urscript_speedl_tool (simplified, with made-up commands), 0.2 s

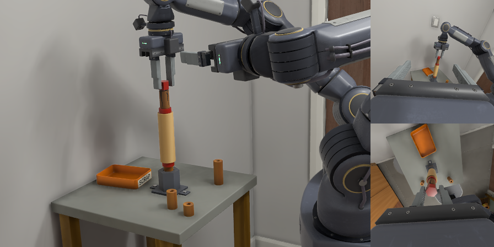R -66 272 1372, 0 100 0, 68 0 73, 35. L 46 148 1019, -49 7 87, 87 -6 49, 110. Base. Camera 563, -1 27 96, 100 5 0

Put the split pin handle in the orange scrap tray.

right: speedl(in_tool([-0.005, 0.002, -0.001, -0.03, 0.02, 2.03]), a=5)
right: rq_move(173)
left: speedl(in_tool([0.000, 0.000, 0.000, 0.00, 0.00, 0.00]), a=5)
left: rq_move(0)
set_base([0.000, 0.000, 0.00])
